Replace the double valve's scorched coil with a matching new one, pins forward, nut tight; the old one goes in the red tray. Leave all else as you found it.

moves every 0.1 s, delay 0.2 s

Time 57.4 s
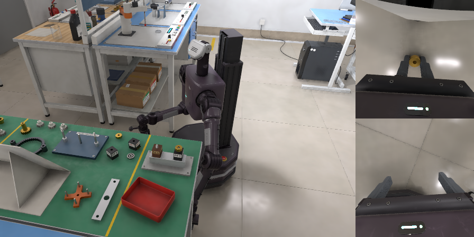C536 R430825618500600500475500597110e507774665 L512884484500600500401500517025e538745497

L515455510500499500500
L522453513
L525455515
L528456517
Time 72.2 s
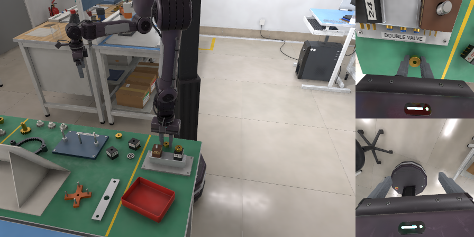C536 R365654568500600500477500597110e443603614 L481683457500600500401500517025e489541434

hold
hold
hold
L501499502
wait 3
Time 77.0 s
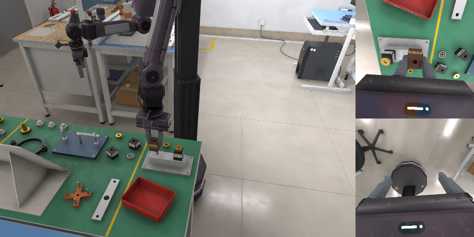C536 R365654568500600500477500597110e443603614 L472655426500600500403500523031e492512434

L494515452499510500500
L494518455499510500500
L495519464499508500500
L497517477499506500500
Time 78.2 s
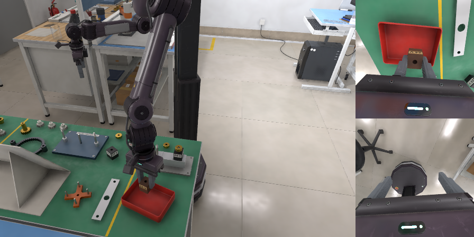C536 R365654568500600500477500597110e443603614 L468669394500600499411500545031e488535432

L501517501
L501514502
L501509501
L501504501
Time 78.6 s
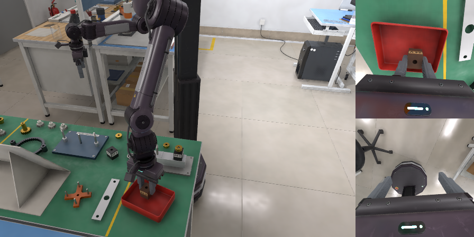C536 R365654567500600500477500597110e443603614 L468678394500600500411500545031e486543433

hold
hold
L501499502500500500519
hold
hold
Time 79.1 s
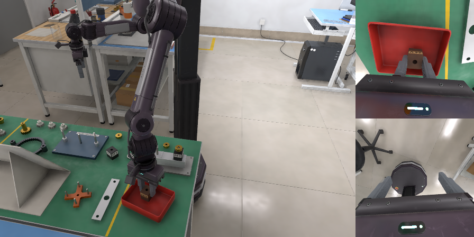C536 R365654568500600500477500597110e443603614 L468679394500600499411500545031e485546434

hold
hold
hold
L500494501
L500486501
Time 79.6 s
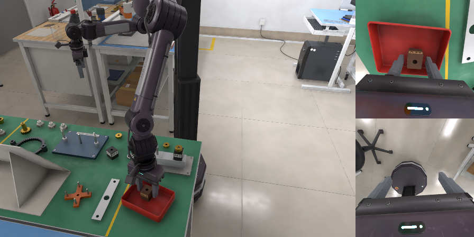C536 R365654568500600500477500597110e443603614 L468680394500600500411500545050e485546434

L499482504500501500500
L494484509500503500500
L486487518500511500500
L477490529500525500500
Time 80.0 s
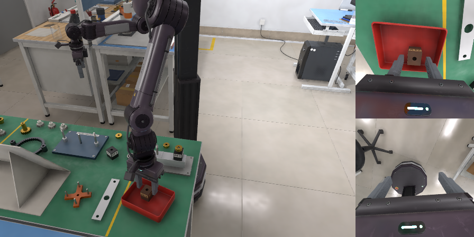C536 R365654567500600500477500597110e443603614 L467675395500600500411500546050e487541433

L472493537500536500500
L470494540500542500500
L469495541500545500500
L468496541500546500500
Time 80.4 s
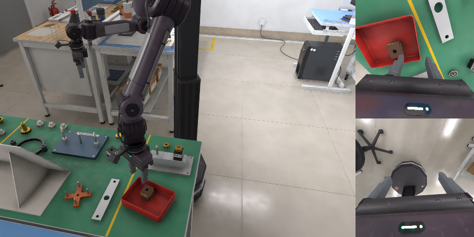C536 R365654568500600500477500597110e443603614 L458671406500600499432500574050e487536432

L468498541500545500500
L468498541500545500500
L469497540500545500500
L470497539500543500500e486515501
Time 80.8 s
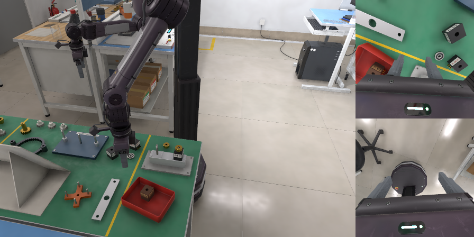C536 R365654568500600500477500597110e443603614 L443669424500600500496500600050e486538432

L475498533500536500500
L482498523500526500500
L491499514500515500500
L497499506500506500500
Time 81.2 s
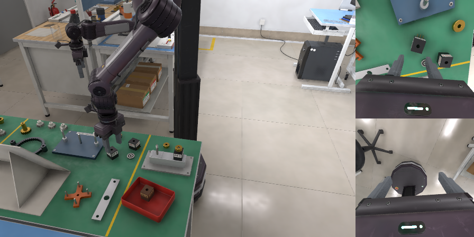C536 R365654568500600500477500597110e443602614 L429669441500600500560500580050e480545433

hold
hold
hold
L501506501
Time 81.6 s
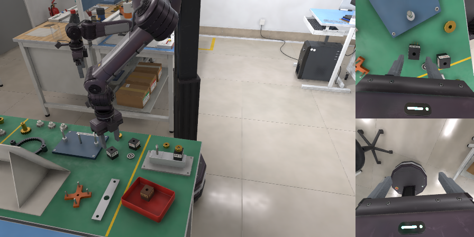C536 R365654567500600500477500597110e443602614 L427668443500600500568500574050e479545433

L501514500500499500500
L501520501
L500522501499499500500
L500518501
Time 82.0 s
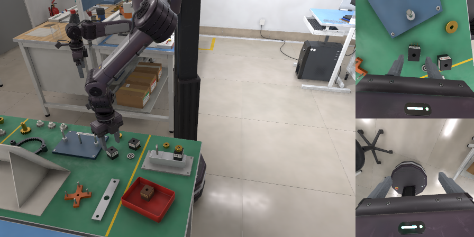C536 R365654568500600500477500597110e443602614 L427673443500600500567500574050e478549434

L501512501
L501505501
L501501501
hold
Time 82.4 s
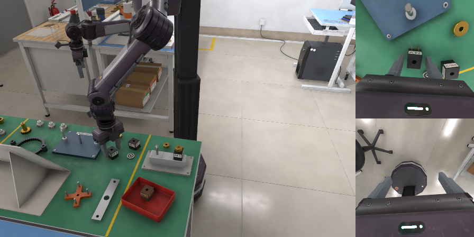C536 R365654567500600500477500597110e443602614 L427680443500600500566500575050e476553435

hold
L501499501500500500460
L501499501500500500460
L501499501500500500460
hold
L500499501500500500460
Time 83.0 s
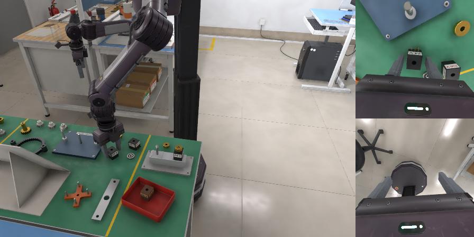C536 R365654568500600500477500597110e443602614 L427681443500600500566500575050e476554435

L500499501500500500468
L501497501
L502487501500501500500
L506476500500504500500
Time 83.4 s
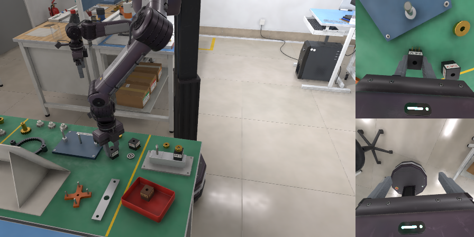C536 R365654568500600500477500597110e443602614 L427681443500600500566500575031e476554435

L518468497500513500500
L533464496500523500500
L543467494500528500500
L546472493500530500500
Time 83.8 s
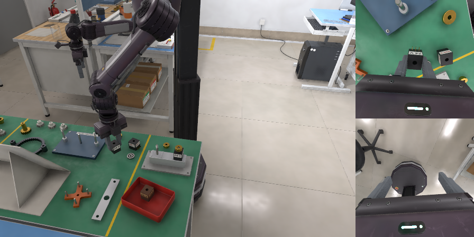C536 R365654567500600500477500597110e443602614 L435668442500600500580500560031e483541432

L549476493500531500500
L550480493500531500500
L550485493501530500500
L548489493500528500500e510473507
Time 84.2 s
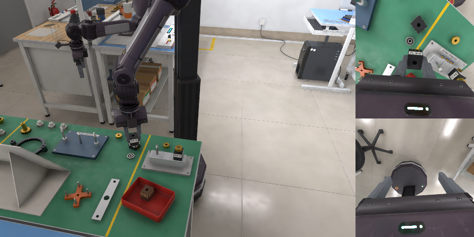C536 R365654568500600500477500597110e443602614 L457657438500600499599500517031e492521433

L536497495500522500500e505486504
L523503497500515500500
L512504499500507500500
L503501500
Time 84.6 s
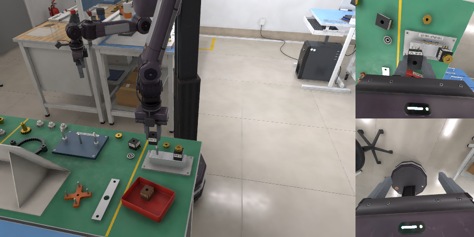C536 R365654568500600500477500597110e443603614 L472655436500600500599500485031e494513435

hold
hold
L501502501
L501505501
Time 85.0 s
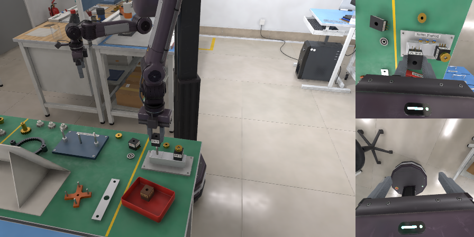C536 R365654567500600500477500597110e443603614 L473656435500600500598500482031e494513435

L500507501
L500509501
L501512501
L501515501
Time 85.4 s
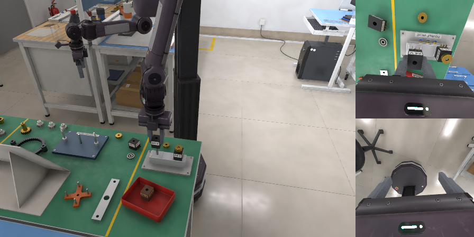C536 R365654568500600500477500597110e443603614 L473659435500600500598500482031e493516434

L501517501
L501524501
L501526501
L501513501
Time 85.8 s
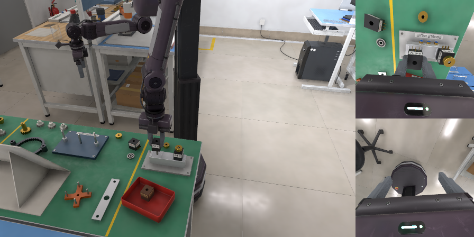C536 R365654569500600500477500597110e443603614 L473664435500600499598500482031e492520433

L501503502
hold
L501499502
hold
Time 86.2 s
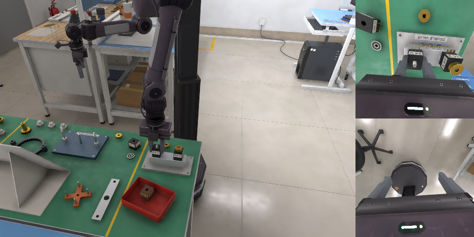C536 R365654567500600500477500597110e443603614 L473670435500600500598500482031e491526433

L501500501500500500517
hold
hold
hold
hold
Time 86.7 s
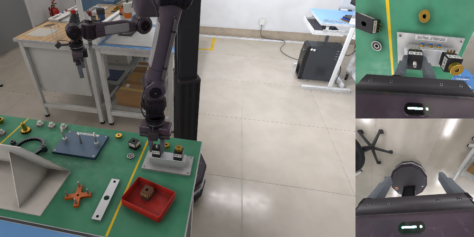C536 R365654567500600500477500597110e443603614 L473670435500600500598500482031e491527433

hold
L500497501
L501490502500499500500
L501483504500495500500
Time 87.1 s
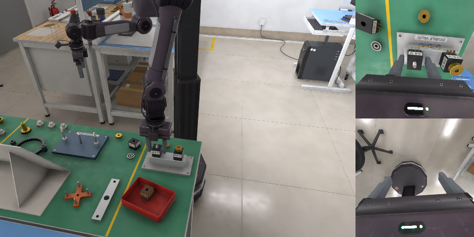C536 R365654568500600500477500597110e443603614 L473670435500600500598500482048e491527433

L504481511500481500500
L507484518500467500500
L509492524500459500500
L510499527500455500500
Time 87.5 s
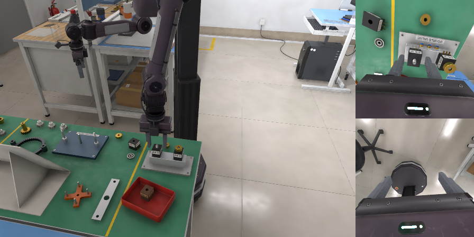C536 R365654568500600500477500597110e443603614 L474663438500600500600500503048e493519433

L510506527500454500500
L510510525500454500500
L509515524500453500500
L508518520499455500500
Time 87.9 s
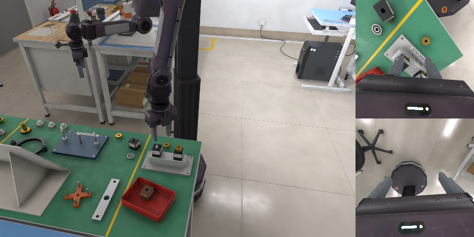C536 R365654568500600500477500597110e443603614 L478664450500600500576500566048e492522433

L505517513500463500500
L503514507500472500500
L501508503500484500500
hold
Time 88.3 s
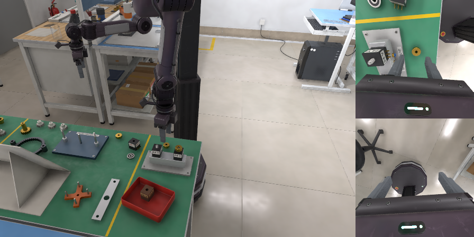C536 R365654568500600500477500597110e443603614 L481671456500600500528500596048e491529433

hold
hold
L501505501500491500490
L501511501499481501500
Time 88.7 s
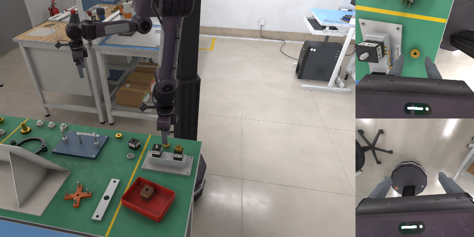C536 R365654568500600500477500597110e443603614 L481673457500600500514500599048e491532433

L500516502500478501500
L501518501500479500500
L500517501500487500500
L500513501
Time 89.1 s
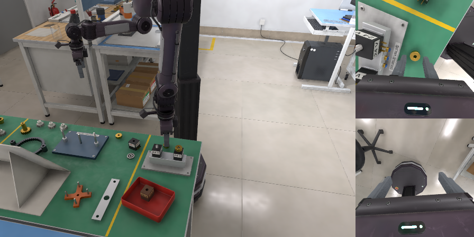C536 R365654568500600500477500597110e443603614 L481679457500600500487500599038e490536433

L501506502
L501501501
hold
hold
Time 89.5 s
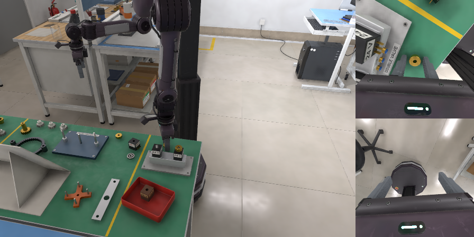C536 R365654567500600500477500597110e443603614 L481684457500600500480500598038e489542433

L500499501500500500462
hold
hold
hold
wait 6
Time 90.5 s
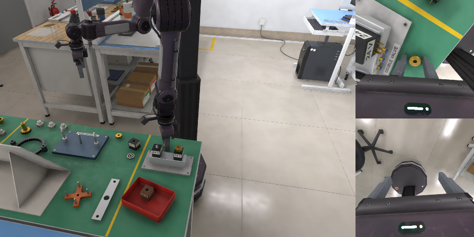C536 R365654568500600500477500597110e443603614 L481684457500600500480500598032e489542433

L501498501
L501489500499498500500
L500478497499492500500
L497469490500476500500
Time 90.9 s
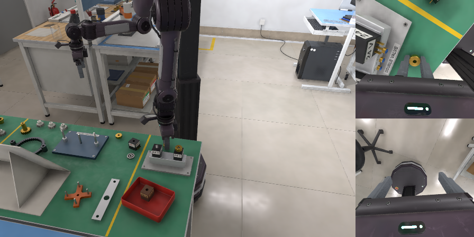C536 R365654568500600500477500597110e443603614 L481683457500600500480500598025e489542433

L493465483500460500500
L491465477500453500500
L490467473500452501500e510466504
L489472471500453501500e510472505
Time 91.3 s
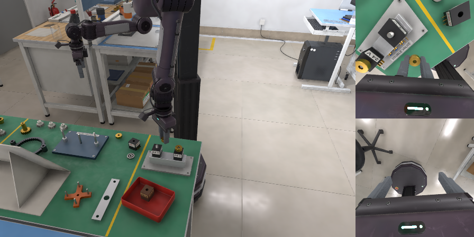C536 R365654568500600500477500597110e443603614 L479669451500600499439501579025e491529433

L490479471500457500500e510482505
L493491479500468500500e504494502
L495500488500479501500e501503500
L499502495500490500500e498505499
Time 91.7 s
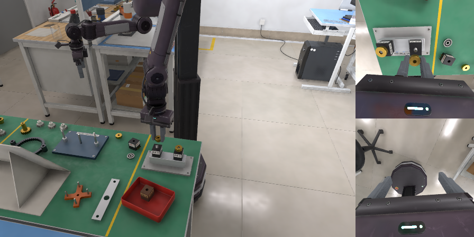C536 R365654568500600500477500597110e443603614 L474658438500600499403500524025e495517435

L500500499500497500500e498501499
Le501501500
hold
hold
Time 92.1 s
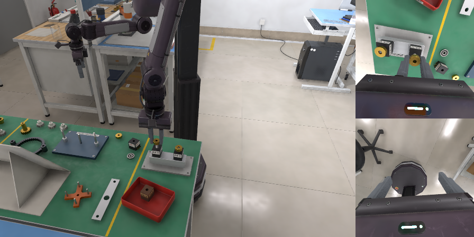C536 R365654567500600500477500597110e443602614 L473659436500600500401500510025e495517434

L501501501
L500503501
L500503501
L501502500
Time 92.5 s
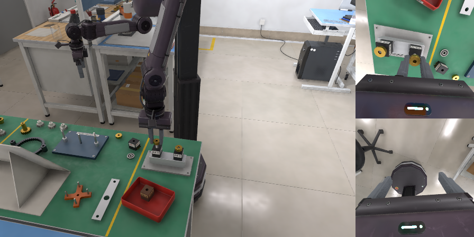C536 R365654568500600500477500597110e443603614 L473660436500600500401500510025e495517435

L501503501500503500500
L501504502500508500500
L501504501499517500500
L500503501500528500500
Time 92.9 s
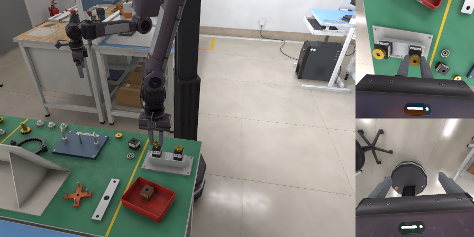C536 R365654568500600500477500597110e443603614 L473662435500600500401500514025e495519434

L500501502500542500500
L500501502500553500500
L500501502500557500500
L500501502500558500500
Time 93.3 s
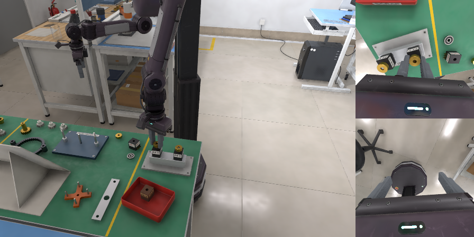C536 R365654568500600500477500597110e443602614 L473663435500600500428500570025e494520434

L500501502500558500500
L500501502500558500500
L500501502500559499500
L500501502500559500500
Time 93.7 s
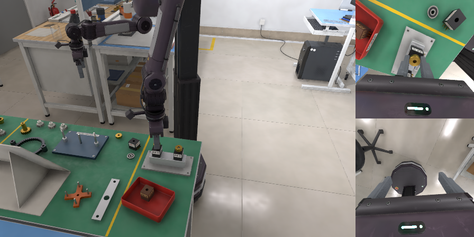C536 R365654568500600500477500597110e443603614 L473663435500600500509500600025e493520433

L500501502500558500500
L500501502500558500500
L500501502500558500500
L500501502500558500500
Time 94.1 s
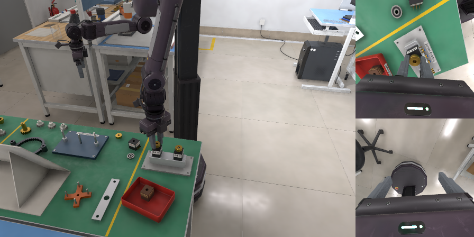C536 R365654568500600500477500597110e443603614 L473663436500600500584500555025e492520433

L500501502500558500500
L500501502500558500500
L500501502500559500500
L500501502500559500500
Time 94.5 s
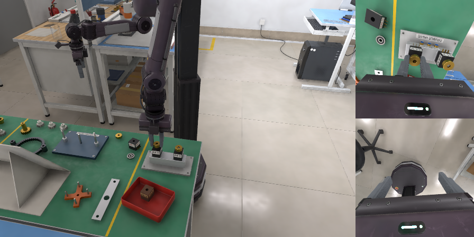C536 R365654568500600500477500597110e443603614 L473663436500600500598500480025e491519433

L500501502500558500500
L500501502500558500500
L500501502500558500500
L500501502500558500500e502503500
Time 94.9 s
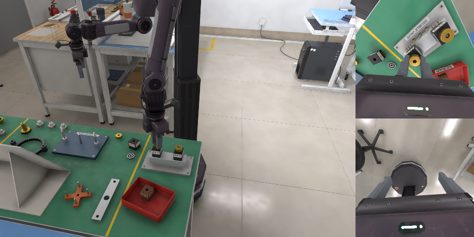C536 R365654568500600500477500597110e443603614 L473663436500600500546500411025e490519433

L500501502500558500500
L500501502500558500500
L500501502500558500500
L500501502499554500500
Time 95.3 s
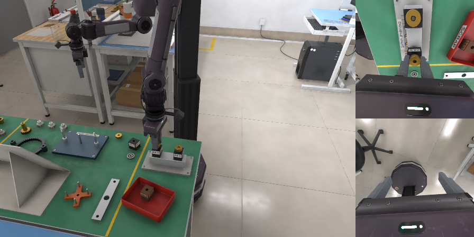C536 R365654568500600500477500597110e443602614 L473663435500600500450500414025e490519433

L500501502499534500500
L500501502500512500500
hold
hold
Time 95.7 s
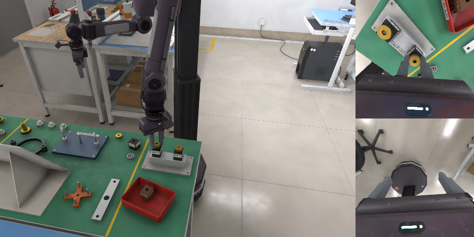C536 R365654568500600500477500597110e443602614 L473663435500600499413500450025e490519433

L500500502500497500511
L500500502500492500500
L500500502500482500500
L500500502500471500500
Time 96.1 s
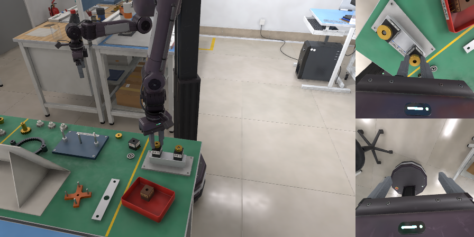C536 R365654568500600500477500597110e443602614 L473663435500600499415500448025e490519433

L500500502500457501500
L500500502500446501500
L499500502500442500500
L500499501500441500500
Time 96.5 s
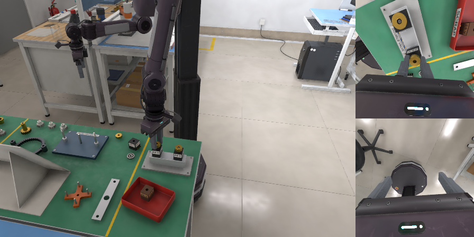C536 R365654568500600500477500597110e443602614 L473663436500600500462500407035e490519433

L501499501500442500500
L501499501500442500500
L501499501499442500500
L501499501499442500500
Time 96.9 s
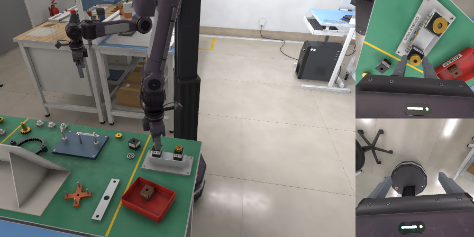C536 R365654568500600500477500597110e443602614 L473663436500600500539500408036e490520433

L501499501500442501500
L501499501500442501500
L501499501500441500500
L500499501500441500500
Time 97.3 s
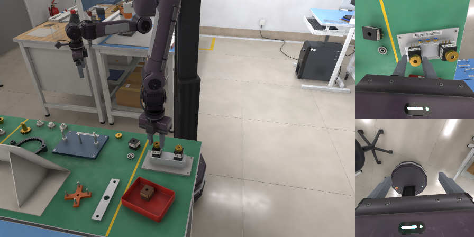C536 R365654568500600500477500597110e443602614 L473663436500600500599500484036e491519433

L500500501500442500500
L501500501500442500500
L501499501500442500500e504502501
L501499501500442500500
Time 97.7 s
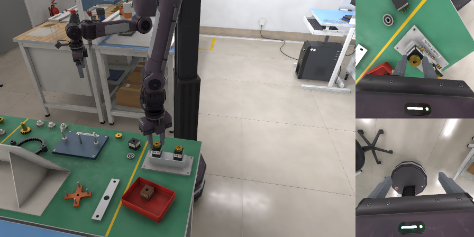C536 R365654568500600500477500597110e443602614 L473663436500600500581500559036e491520433

L500499501500442500500
L501499501500442500500
L501499501500442500500
L501499501500442500500
